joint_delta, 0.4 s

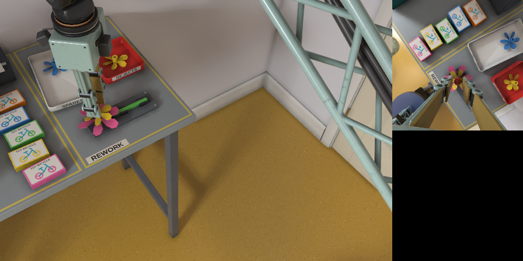R joints -10 49 95 0 36 141, 850 138 84, 0 0 -100, 74 -67 0, 32. Torso joints 154. Camera 164 361 871, 48 -38 -79, -58 -81 3

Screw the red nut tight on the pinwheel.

R500490501500510500549
